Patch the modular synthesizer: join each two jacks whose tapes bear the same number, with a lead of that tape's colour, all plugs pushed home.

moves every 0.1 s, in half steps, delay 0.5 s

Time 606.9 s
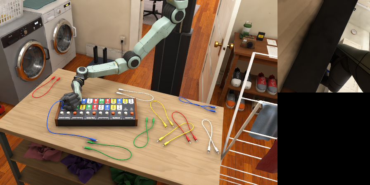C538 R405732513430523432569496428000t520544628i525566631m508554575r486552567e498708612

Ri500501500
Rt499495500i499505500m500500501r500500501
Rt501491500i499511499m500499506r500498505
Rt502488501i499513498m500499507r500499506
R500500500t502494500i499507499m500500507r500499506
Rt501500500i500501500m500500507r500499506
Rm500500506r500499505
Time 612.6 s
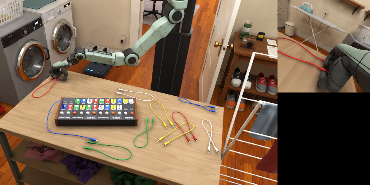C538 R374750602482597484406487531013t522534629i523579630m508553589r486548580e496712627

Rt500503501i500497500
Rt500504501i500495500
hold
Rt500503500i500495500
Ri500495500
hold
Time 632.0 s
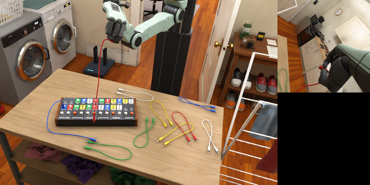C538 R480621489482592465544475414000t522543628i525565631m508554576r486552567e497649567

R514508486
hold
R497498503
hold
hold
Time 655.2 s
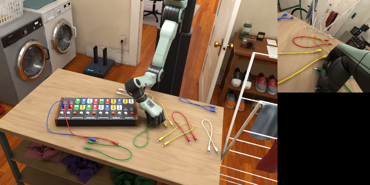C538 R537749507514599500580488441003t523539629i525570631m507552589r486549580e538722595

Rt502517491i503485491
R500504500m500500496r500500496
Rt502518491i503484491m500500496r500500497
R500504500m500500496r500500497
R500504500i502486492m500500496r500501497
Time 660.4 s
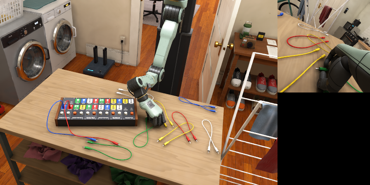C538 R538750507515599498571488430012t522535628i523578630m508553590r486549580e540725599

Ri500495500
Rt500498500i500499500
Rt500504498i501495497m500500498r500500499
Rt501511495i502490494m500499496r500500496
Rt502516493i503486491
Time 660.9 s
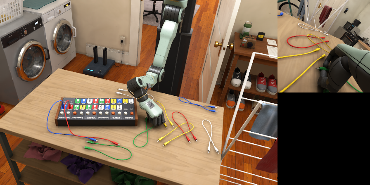C538 R538751507515599498571488430003t522539628i525570631m508553590r486549580e540725599

Rm500500496r500500496
R500502500t502515494i503485492m500500496r500500497
Rt501514494m500500496r500500497
Rm500500496r500501497
R500504500i503485491m500500496r500501497
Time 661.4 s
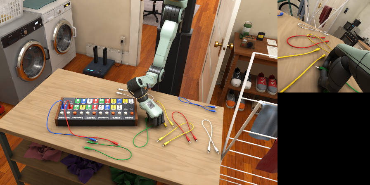C538 R538751507515599498571488430000t522541627i525566630m508553588r486549578e541725599

hold
Rm500500496r500501497
hold
hold
R500480500496500501500m500502498r500501498
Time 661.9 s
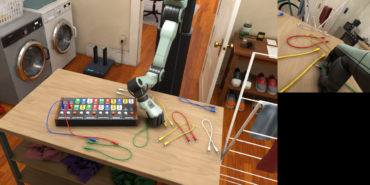C538 R538751507515599497571488430000t523543627i525566630m508552582r486549573e540725599

R501454502493498503500
R501426504489498504500
R503406507487498505500
R505390513482498509500
R508384520478496511500
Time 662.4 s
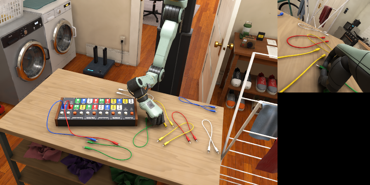C538 R538751507515599497571488430000t523543627i525566630m508552577r486550569e540725599

R511384523476494510500
R512384525473494508500
R510384526471496509500
R508384525470496510500
R509384522469494508500
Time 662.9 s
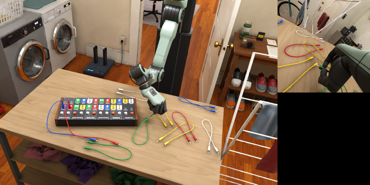C538 R539729508509598485572483433000t523543628i525566630m508554575r486551567e540724598

R508384520469494508500
R507384517468494506500
R505384513467494504500
R503386512467496504500
R502384510469496504500
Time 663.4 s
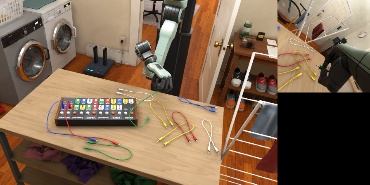C538 R541700513501593462577475441000t523543628i525566630m508554575r486551567e536721594

R500384506471494503500
R501384504473496502500
R501386502475496501500
R501388502477496501500
R499402503483498500500
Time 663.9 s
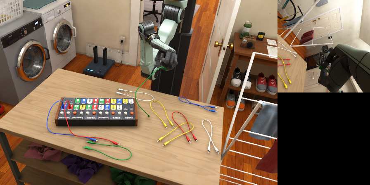C538 R543664517498575433582463456000t523543628i525566630m508554575r486551567e528712586

R501416502487498501500
R499426496494500500500
R494434491500502500500
R490442487504504500500
R486446482505504502500
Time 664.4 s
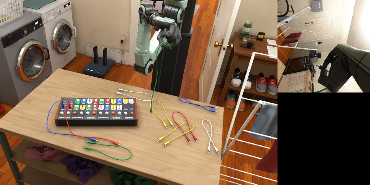C538 R543631518499556417584456469000t523543628i525566630m508554575r486551567e516695575

R483452474507504502500
R479458469507504502500
R475470463508504503500
R471478460508506503500
R468490457507506502500
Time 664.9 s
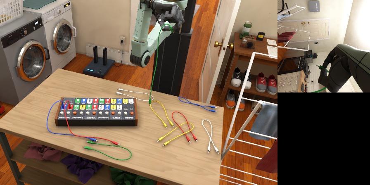C538 R542611517498553415584455470000t523543628i525566630m508554575r486551567e510676566

R468502457509506501500
R467516455509506501500
R467526455508506503500
R470540456508506503500
R470550458509506501500
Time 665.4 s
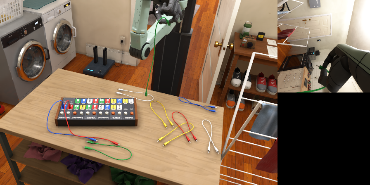C538 R535601508494560420584459463000t523543628i525566630m508554575r486551567e510661561

R473562463509506501500
R476570466507506502500
R481578473507506502500
R485586478506504500500
R490590485504504500500
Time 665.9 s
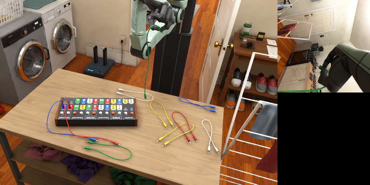C538 R526607496489567426582464456000t523543628i525566630m508554575r486551567e511661560

R493594492504504500500
R489592500505502502500
R483590505
R469594508505502502500
R453598512508502503500
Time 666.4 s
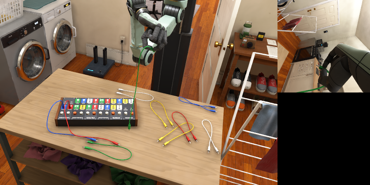C538 R520628487486572432580468449000t523543628i525566630m508554575r486551567e514674563

R435594515510502503500
R429580517510502503500
R455546511505502502500
R486514503
hold
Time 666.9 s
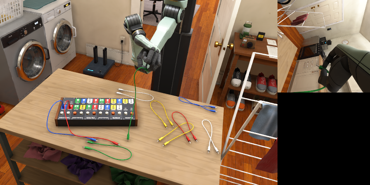C538 R515654487483575436579471446000t523543628i525566630m508554575r486551567e518692572

hold
hold
hold
R499498503
hold
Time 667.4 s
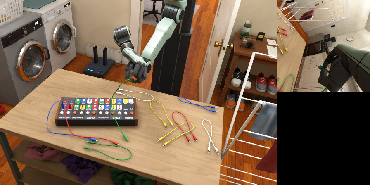C538 R502671490481578440579476444000t523543628i525566630m508554575r486551567e516700580

R500498500
hold
hold
hold
hold
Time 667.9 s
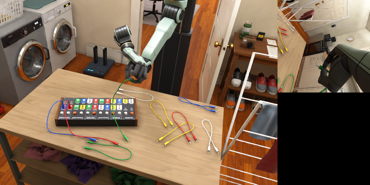C538 R502670490481578440579476444000t523543628i525566630m508554575r486551567e516700580

Ri503485490
hold
R478510504503500501500
R438530512508502503500
R406544518510504504500
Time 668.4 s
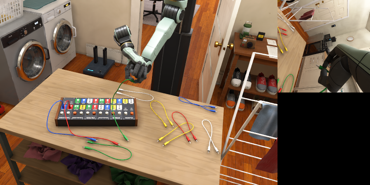C538 R502670490481578440579476444000t523543628i525566630m508554575r486551567e515699580

R391544519512504504500
R391538519512504504500
R393534519510504504500
R393538519510504504500
R393542519510504504500
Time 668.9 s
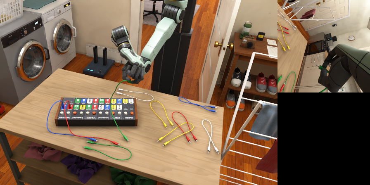C538 R496673491479579442579479442000t523543628i525566630m508554575r486551567e513699581

R397548517510504504500
R401554516510504504500
R403562517510504504500
R409568514510504504500
R415568514509504505500
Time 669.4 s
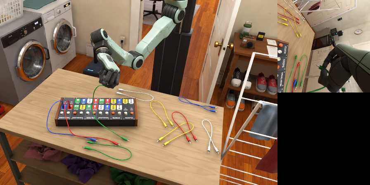C538 R466685497475584452578487438000t523543628i525566630m508554575r486551567e501693586

R427560512
R436556512502502506500
R454554518494502511500
R470554527482502520500
R487552531474502526500
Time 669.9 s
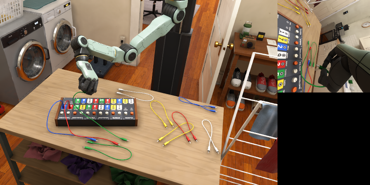C538 R438701502472588461576496435000t523543628i525566630m508554575r486551567e491683589

R495544530470500527500
R503536525473500524500
R502528516479500519500
R501518508487500511500
hold
